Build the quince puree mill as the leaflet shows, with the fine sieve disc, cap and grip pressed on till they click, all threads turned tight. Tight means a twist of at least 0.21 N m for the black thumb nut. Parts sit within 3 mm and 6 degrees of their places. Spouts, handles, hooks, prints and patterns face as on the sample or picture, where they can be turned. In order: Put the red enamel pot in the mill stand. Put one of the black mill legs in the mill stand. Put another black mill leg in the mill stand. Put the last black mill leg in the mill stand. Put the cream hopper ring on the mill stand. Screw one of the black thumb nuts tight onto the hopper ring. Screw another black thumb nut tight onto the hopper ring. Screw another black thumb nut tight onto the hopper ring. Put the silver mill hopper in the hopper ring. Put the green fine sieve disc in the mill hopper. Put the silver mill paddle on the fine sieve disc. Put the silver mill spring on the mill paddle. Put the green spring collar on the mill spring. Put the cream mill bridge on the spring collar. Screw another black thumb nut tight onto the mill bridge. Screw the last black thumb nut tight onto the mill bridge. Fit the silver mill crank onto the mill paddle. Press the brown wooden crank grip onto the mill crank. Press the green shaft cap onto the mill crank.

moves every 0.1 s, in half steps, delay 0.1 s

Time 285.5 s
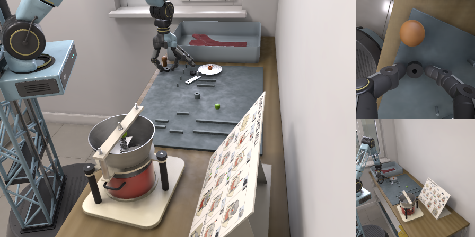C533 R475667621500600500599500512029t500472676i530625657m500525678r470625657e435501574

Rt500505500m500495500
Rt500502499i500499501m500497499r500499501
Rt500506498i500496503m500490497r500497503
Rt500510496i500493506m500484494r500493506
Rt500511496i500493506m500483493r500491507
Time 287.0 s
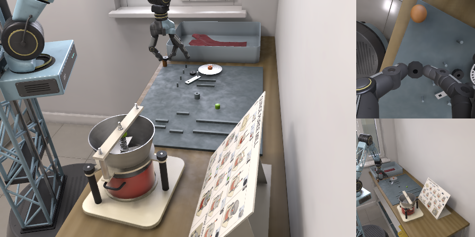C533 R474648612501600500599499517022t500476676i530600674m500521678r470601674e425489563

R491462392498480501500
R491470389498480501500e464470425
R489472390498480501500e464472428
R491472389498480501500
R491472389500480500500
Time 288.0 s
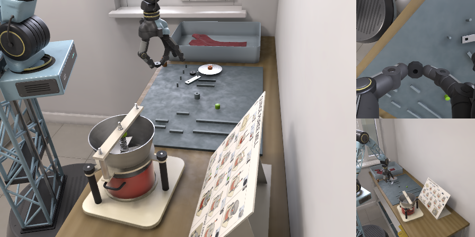C533 R469631556501600500586499551022t500476676i530600675m500521678r470600675e402473529

R491472389498480501500
R491472389498480501500
R491472389498480501500
R489474390498480501500
R489472390499480498500
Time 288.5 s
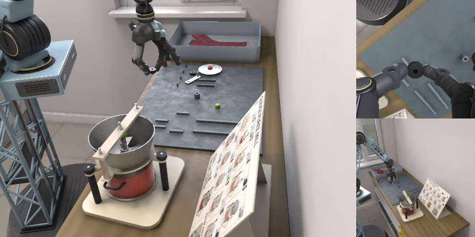C533 R466624527500600500575500566022t500476676i530600675m500521678r470600675e390470522

R491472389499480498500
R491472389497480500500
R491474389498480501500
R489472390498480501500
R491472389498480501500
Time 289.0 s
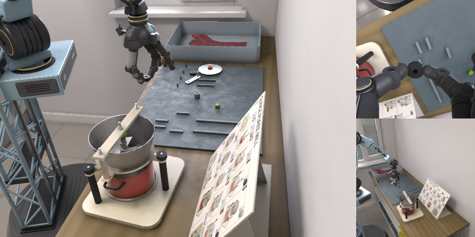C533 R464617498500600501562499578022t500476676i530600675m500521678r470600675e382468518

R491472389497480500500
R491474389497480500500
R489474393498480501500e494506466
R490478397498482501500
R492486412497486500500
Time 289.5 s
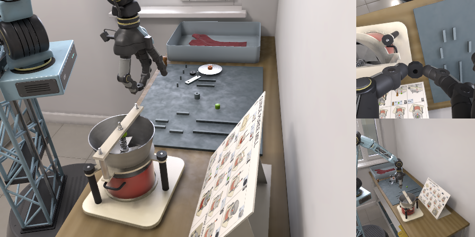C533 R461610470500600500547500588022t500476676i530600675m500521678r470600675e380469511

R495496433499488498500
R498508462
R500516482498496501500
R500512497
hold
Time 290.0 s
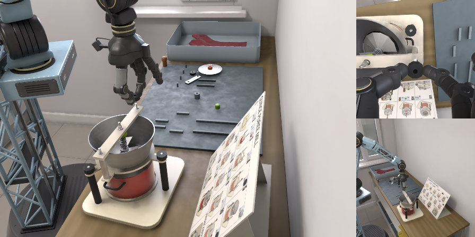C533 R460611457500600500539500592022t500476676i530600675m500521678r470600675e381471504

hold
hold
R500502500
R499504498503500500500
R497508497
R497510497503502500500
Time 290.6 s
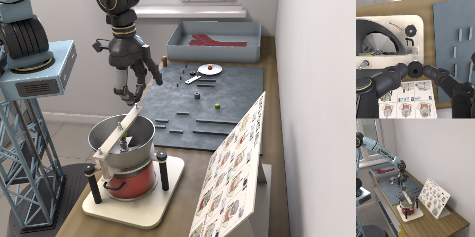C533 R460612457500600501540500592022t500476676i530600675m500521678r470600675e382471503

R499510498501500502500
R500510500
R500512500
R500512500
R500512500
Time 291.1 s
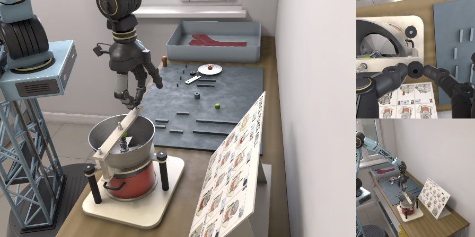C533 R460614457499600501540499592022t500476676i530600675m500521678r470600675e383472501

R500510500
R500508500
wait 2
R500500503t500509497m500487495r500499500
R502498506t500503499m500495499
R504498510t500499500m500501500r500501500
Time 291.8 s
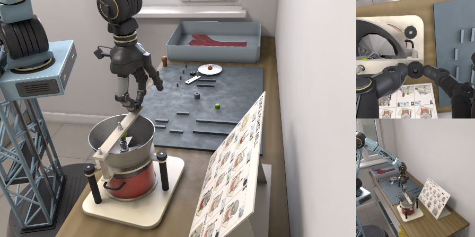C533 R460616457499600502540499592022t500476676i530600675m500521678r470599675e384473500

R505498515r500501500
R506496516499500498500t500501499m500502500
R504496517496500498500t500502499m500502500
R492496531t500502499m500504500
R483498547t500501498i500508495m500507500r500508495
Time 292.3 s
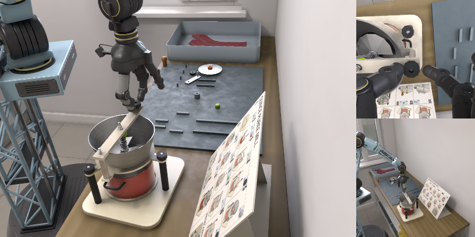C533 R461616459500600500540500592032t500467677i530600675m500523678r470600675e384472502

R489498557t500502498i500514491m500508500r500513492
R506498556t500505497i500515490r500514491
R526500539t500506498i500515489r500514490
R538500520t500506498i500513490r500511491
R544500496r500510492
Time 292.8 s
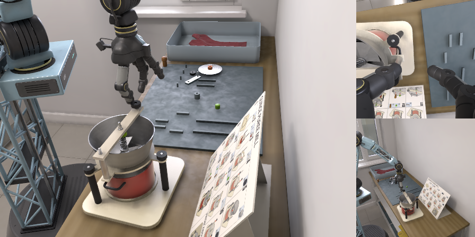C533 R460615470500600499540501592043t500465675i530614665m500531678r470614666e382470508

R544500475i500506495r500507494
R530500458
R515502450t500498501
R495502451t500495502r500502498
R477500459t500492503
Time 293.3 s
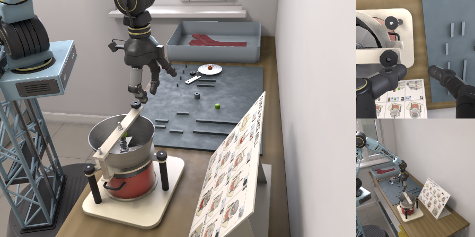C533 R469615464499600500540501592034t500474673i530624657m500531678r470622659e388473502

R460500482t500490503
R453502504t500490503
R455502528t500493502
R464502544
R484502551
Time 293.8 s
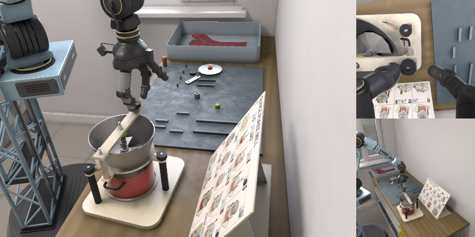C533 R461615461500600499539501592047t500460677i530624657m500531678r470622659e383471503

R502502551t500505500
R524500540t500507499
R539500524t500509499
R546500498t500508499
R550500472t500506499
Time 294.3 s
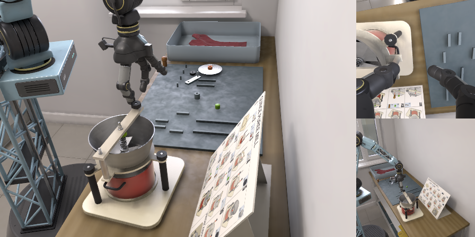C533 R461616471499600499541501591045t500463677i530624657m500531678r470623659e383470508

R533500456
R516500449e511512464
R495502451t500495501
R477500459t500492501
R460500482t500491502
